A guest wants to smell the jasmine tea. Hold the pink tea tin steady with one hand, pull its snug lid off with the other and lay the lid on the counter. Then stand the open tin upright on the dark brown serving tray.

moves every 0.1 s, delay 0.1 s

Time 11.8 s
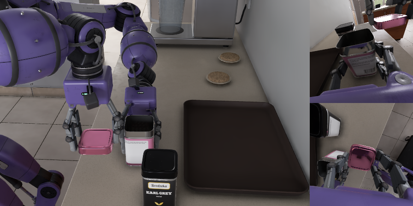C532 R465621402501600500400501499081e402554346 L490638422501531405400500499073e472597561

R498539499
R500531500
R500524500
R500516500
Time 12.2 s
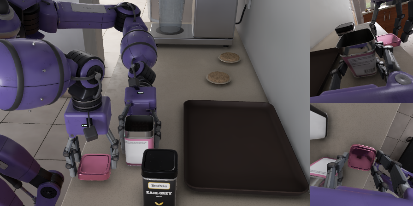C532 R464639401500600500400500499081e404554347 L490638422501531405400500499073e472597561

R500510500
R500506500
R500504500
hold
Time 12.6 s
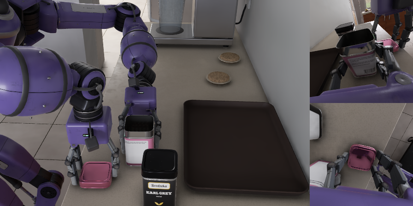C532 R464644401500600500400500499081e406553348 L490638422501531405400500499073e472597561

hold
R500501500500500500540
R500501500500500500540
R500501500500500500540
R500501500500500500540
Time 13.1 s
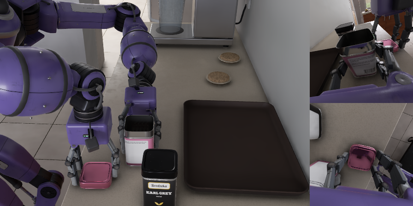C532 R464644401500600500400500499081e406553348 L490638422501531405400500499073e472597561

R500500500500500500540
R500499500500500500528
hold
hold
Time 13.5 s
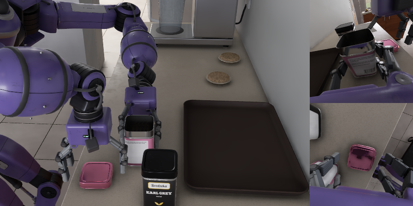C532 R464644401500600500400500499121e406553348 L490638422501531405400500499073e472597561

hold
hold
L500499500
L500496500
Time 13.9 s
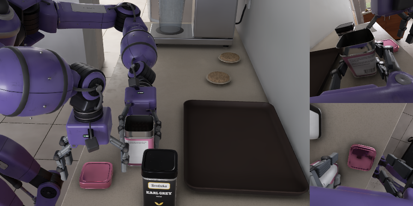C532 R464644402500600500400500499128e406553348 L490638422501531405400500499073e472597561

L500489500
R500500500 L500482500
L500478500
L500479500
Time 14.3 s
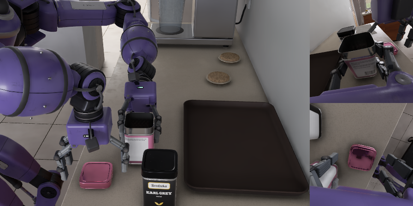C532 R464644401500600500400500499128e406553348 L490632422501531405400500499074e473593561

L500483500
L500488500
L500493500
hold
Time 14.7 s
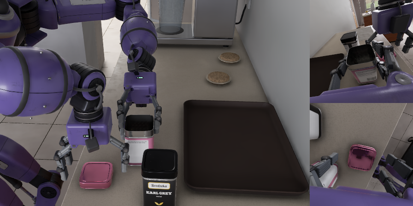C532 R464644401500600500400500499128e406553348 L490626422501531405400500499074e473586561

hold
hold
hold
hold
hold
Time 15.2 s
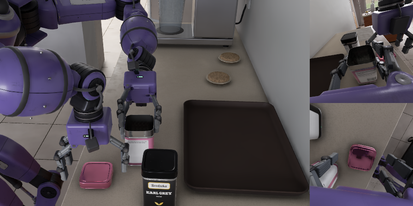C532 R464644401500600500400500499128e406553348 L490625422501531405400500499073e473586561

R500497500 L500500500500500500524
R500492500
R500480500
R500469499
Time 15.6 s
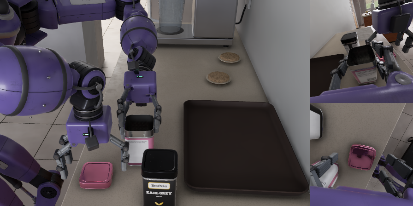C532 R464643402500600500400500499128e405554347 L490625422501531405400500499073e473586561

R502459496
R503453491
R505452484 L500502500
R508455478 L500505500
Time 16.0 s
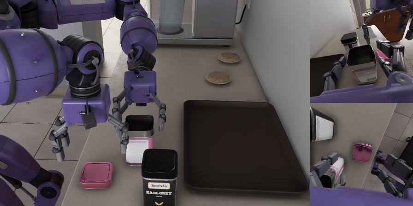C532 R464626400500600500400500499128e400558344 L490625422501531405400500499097e473586561

R509462474 L500510500
R510469472 L500514501
R508479477 L500518501
R505489485 L500519501
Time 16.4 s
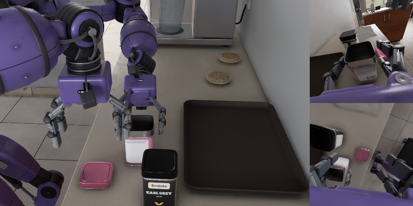C532 R468609389500600501400500499128e398561343 L490629423501531405400500499097e473589561

R502495492 L500517501
L500513501
R500500500 L500509500
L500505500
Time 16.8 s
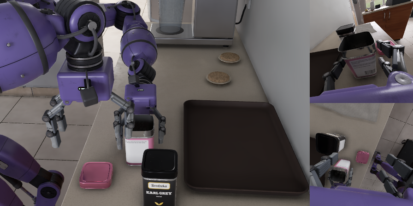C532 R469606385500600500400500499128e398561343 L490636423501531405400500499097e472596561

hold
hold
L500500500500500500460
L500500500500500500460
L500500500500500500460
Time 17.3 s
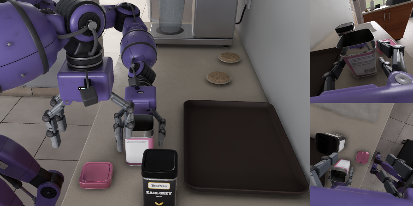C532 R469606385500600500400500499128e398561343 L490638423501531405400500499097e472598561

hold
L500500500500500500460
L500500500500500500460
L500500500500500500490
